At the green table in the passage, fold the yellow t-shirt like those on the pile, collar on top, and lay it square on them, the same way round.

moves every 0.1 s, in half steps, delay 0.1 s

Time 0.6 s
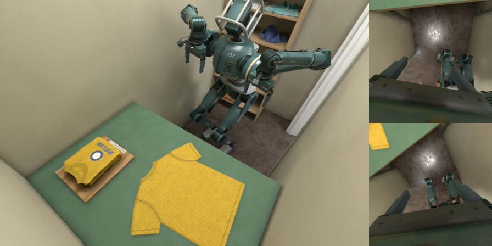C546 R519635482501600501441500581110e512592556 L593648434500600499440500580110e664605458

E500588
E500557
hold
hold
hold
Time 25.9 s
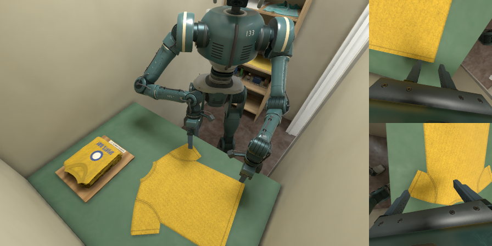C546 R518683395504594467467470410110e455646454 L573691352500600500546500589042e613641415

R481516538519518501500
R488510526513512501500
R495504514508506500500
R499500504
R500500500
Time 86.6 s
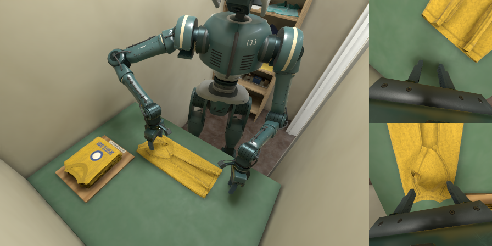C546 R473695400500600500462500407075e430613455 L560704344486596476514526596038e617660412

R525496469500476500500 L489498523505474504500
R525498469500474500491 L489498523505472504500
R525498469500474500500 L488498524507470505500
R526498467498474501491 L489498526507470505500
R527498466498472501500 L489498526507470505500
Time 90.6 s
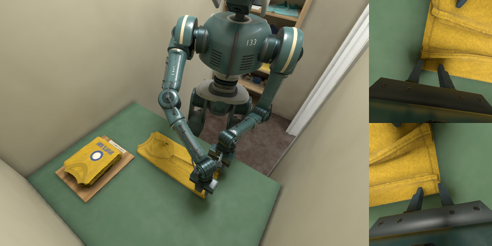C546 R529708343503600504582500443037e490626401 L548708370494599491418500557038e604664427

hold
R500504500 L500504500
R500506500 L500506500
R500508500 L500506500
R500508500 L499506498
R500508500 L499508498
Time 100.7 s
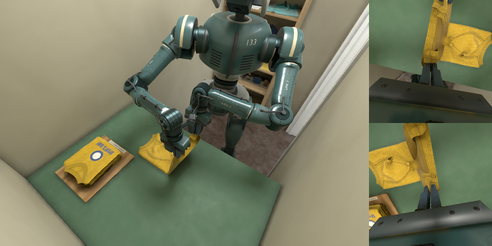C546 R500668363510600500582492443005e452628423 L519668390496597478419509557005e592620375

hold
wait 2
R502500499 L502500499
R505500497500498500500 L505500497500498500500 B500499498
R511500495 L510500497 B500498496
R516500492500498500500 L513500495500498500500 B500496493
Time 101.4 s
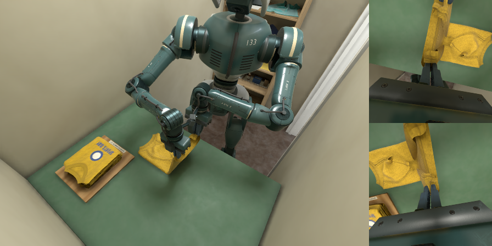C546 R500668363510600500582492443005e453628423 L520668390496597478418509557005e592620375

R522500491498496501500 L519500493500496500500 B500495491
R529500487497494499500 L524500490500494500500 B500494489
R534500484499494498500 L528500489500494500500 B500493487
R538500482500494500500 L533500489500494500500 B499492484
R540500482500494500500 L536500487499494498500 B499492483
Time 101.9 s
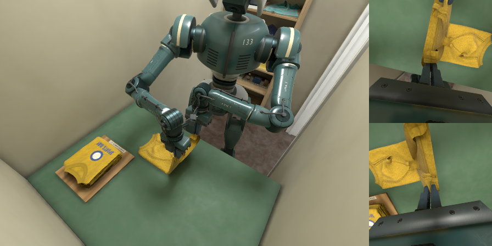C546 R501668363510599500582491443005e453628423 L520668390495597478418509557005e591621373

R545500481500494500500 L540500486501492497500 B500491481
R550500479500492500500 L544500483502492499500 B500490480
R554500476500490500500 L543502483500492500500 B499489479
R554500477498490501500 L544500484500490500500 B499489478
R557498477498492501500 L548498482500490500500 B500488477
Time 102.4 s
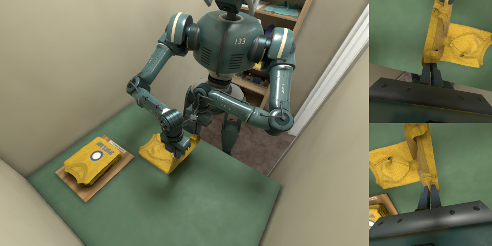C546 R501668363510600500582492443005e454628424 L520668390495597478418509557005e590621370

R557500473500492500500 L550500480500490500500e549492490 B500488477
R557502474499490498500 L548502481499490498500 B499488477
R558500474499490498500 L549500481499492498500 B499488477
R557498476500492500500 L551500484502492499500 B499488477
R555500476500492500500 L548500483502490499500 B500489478
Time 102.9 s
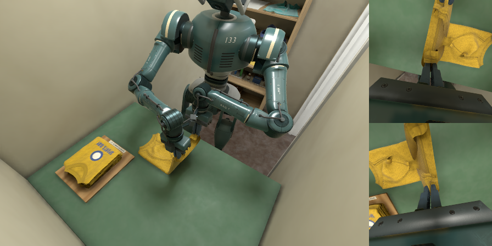C546 R501668363510599500582492443005e456626426 L520668390495597477418509557005e588620367

R555500475498492501500 L546500483500490500500 B500489478
R551500477498492501500 L542500485500492500500 B500490479
R548500479500492500500 L541500485500492500500 B499490480
R545500481499492499500 L539500486500492500500 B499491482
R542498483499494499500 L534500487499494499500 B500491484
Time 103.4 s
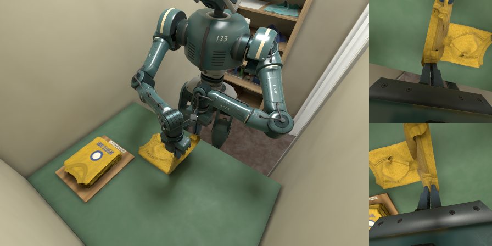C546 R501668363509600500582492443005e460623428 L520668390495597478418509557005e588620365

R536500485500494500500 L530500488499494499500 B500492486
R528500486 L526500489 B500494487
R525500489499496501500 L521500493500496500500 B500495489
R521500490499496501500 L517500494 B500496492
R513500493 L513500495501498499500 B500497494
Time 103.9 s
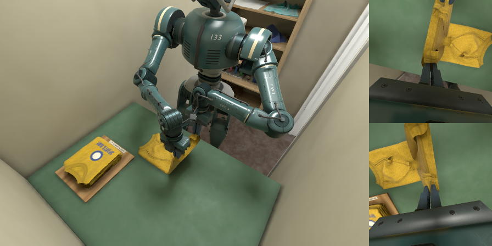C546 R501668363510600500582492443005e462620430 L520668390495597477418509557005e587618365

R507500496 L508500497501498499500
R504500498
hold
hold
hold
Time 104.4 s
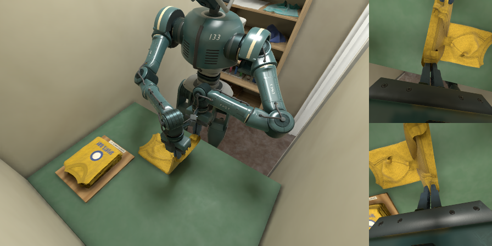C546 R501668362509600499582492443005e463620430 L520668390496597478418509557005e587618365

R500500500
R499500501 L499500501
R489498509499500499500 L489498506
R478496515498500496500 L479496513499502499500
R471496519497500494500 L471496519498502496500
R468498522497500494500 L468498522498500496500
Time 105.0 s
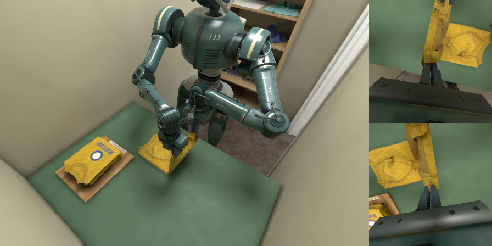C546 R498667365511599498581490443005e460621432 L517667392496597478419510558005e584619365

R464500524497500494500 L465500525497498494500e435496499
R463502525 L461502527497500494500e429482497
R458506527497500497500 L458504527498500493500e428478501
R456508530497500494500 L459508530498500493500e427478505
R454514531496500493500 L456514533498500493500e423474510
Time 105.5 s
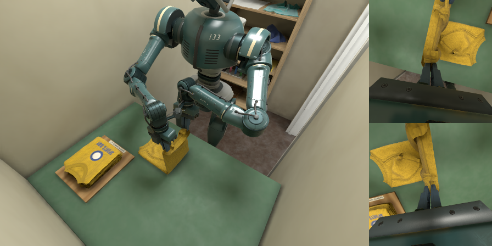C546 R487668372515599495581485443005e448626440 L506668399502597476419516557005e566617365

R454520531496500493500 L454518531498500493500e427484517
R454522531496500493500 L454522531498500493500e433500525
R456526530497500494500 L454526531498500493500
R456532530497500494500 L456532530498500493500
R457536528496500493500 L457536528497500494500
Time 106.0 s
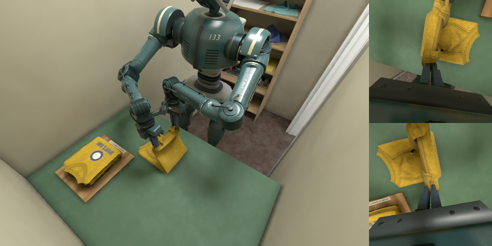C546 R475674380521597492580478444005e437632453 L494674407509596474421523556005e546615371

R458540527494500495500 L460538528497500494500
R463542525494500495500 L461540527498500493500
R465544522497500494500 L465544522498498493500
R468544519497500494500 L470546521497498494500
R474546516496500496500 L475546518497500494500
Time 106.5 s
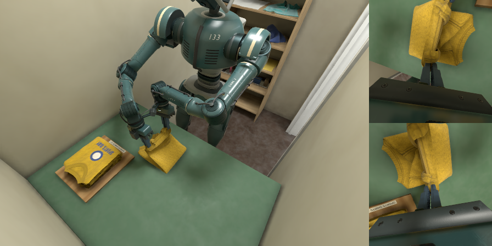C546 R465685387527596488578471445005e431636466 L484685414516595471422530555005e534621382

R478546515494500495500 L478544515497500494500
R481544512496500496500 L481542512498500496500
R485542510497500494500 L485542510500500494500
R488540508 L488540508498500496500
R489536506497500497500 L489536506498500496500
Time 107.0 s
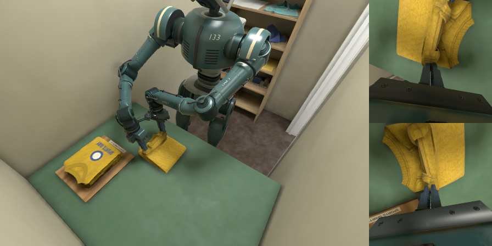C546 R459698391532594485577465446005e430640473 L478698418521593470423535554005e527626393

R493532504497500497500 L492532506498500496500
R493528504497500497500 L496526504
R497514500 L497514503
R500504500
hold
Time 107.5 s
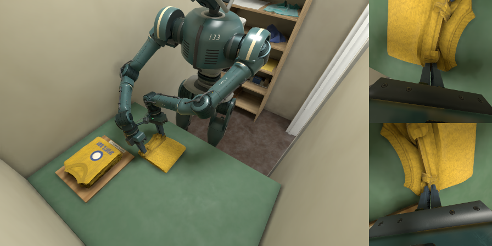C546 R458704392533593483576463447005e432642475 L477704419523592469424537554005e525629399

hold
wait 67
R499504501500500500514 L500506500501498499514
R497508503503500503500 L499510499506498500500
R496510502504500504500 L499510501506498503500
R497508500504500507500 L497510500506498505500
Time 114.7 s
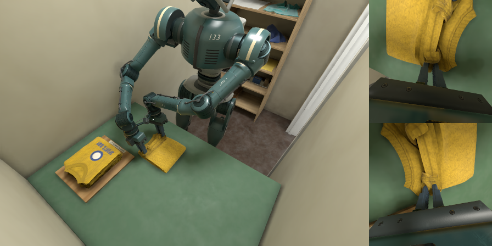C546 R457705392533593484576464446015e432642475 L477705419523593471424536554016e525630399

R496508502507500510500 L496508502507500510500
R494506503507500510500 L494504503506500511500
R493504504508500512500 L492504506508500512500
R490502507508500512500 L490504507509500511500
R488502510510500512500 L488502510510500512500
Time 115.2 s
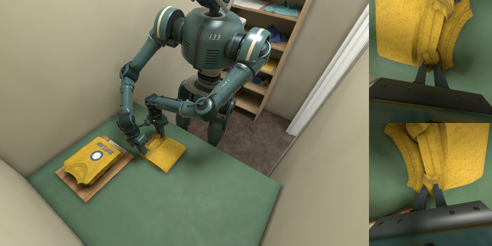C546 R456707393524596489579474444019e432641472 L475707420515596476421526555019e528631396

R483504512510500512500 L483502512509500514500
R481502512509500514500 L482502513509500514500
R482502513508500512500 L482502513509500511500
R482502513507500510500 L482502513507500510500
R481502515506502508500 L481502512506500508500
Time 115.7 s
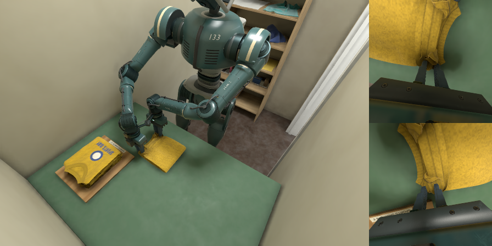C546 R452707396513599497581488443019e432640470 L471707423504599485419512557019e531633394

R479500513506502508500 L481500512506500508500
R482498513504500507500 L482498513504500507500
R485494510503500506500 L483494512504500507500
R488488510504500504500 L486488509503500506500
R490474507504500504500 L490476507502500504500
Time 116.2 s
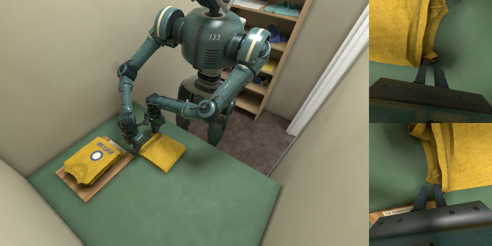C546 R447707400506600502581497442019e430639471 L466707426497599490418503557019e530633395

R493464504 L493464504503500503500
R496456502501500501500 L497456500501500501500e497478483
R500456500 L500456500
R501472499 L500472500
R500490500
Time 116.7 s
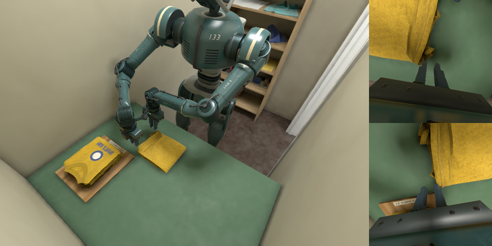C546 R445697401503600504582500442019e427635471 L464697427494599491418501557019e530629392

hold
L500500500
hold
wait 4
R515498490499500501517 L515496490500500500518
R530494479 L530492479499500501500
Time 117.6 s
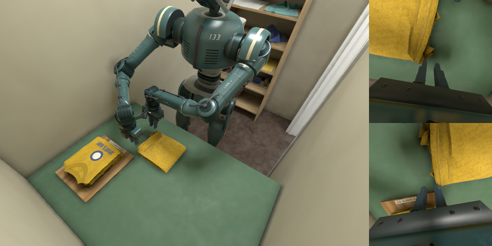C546 R445696401504600504582500442019e427635471 L464696427495599491418501557019e530629392

R542492473499498501500 L539492470
R544494470499498501500 L543492469499500501500
R550496467499500501500 L547496464500500503500
R553498464497500503500 L551500463500500503500e552494459
R555500461499500504500 L554502460500500503500e555490458
